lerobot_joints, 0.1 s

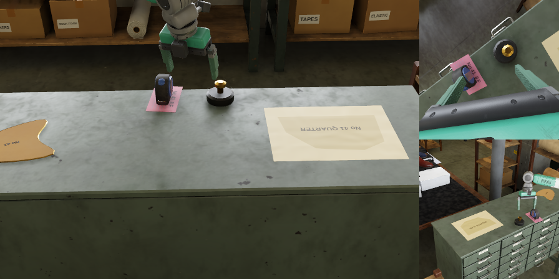R joints -58 66 95 109 -51 -99 -117, 473 58 99, 12 23 -97, 92 -39 2, 110. Torso joints 339. Base. Camera 508 -1096 728, 0 81 -59, 100 -1 -1
{"j1.pos": -58.1, "j2.pos": 65.5, "j3.pos": 95.1, "j4.pos": 108.8, "j5.pos": -51.2, "j6.pos": -98.9, "j7.pos": -116.6, "grip.pos": 100, "t1.pos": 338.5, "forward.pos": 0.0, "left.pos": 0.0, "turn_left.pos": 0.0}

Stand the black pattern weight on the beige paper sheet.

{"j1.pos": -53.4, "j2.pos": 67.8, "j3.pos": 97.2, "j4.pos": 105.9, "j5.pos": -46.8, "j6.pos": -97.0, "j7.pos": -112.2, "grip.pos": 100, "t1.pos": 339.1, "forward.pos": 0.0, "left.pos": 0.0, "turn_left.pos": 0.0}
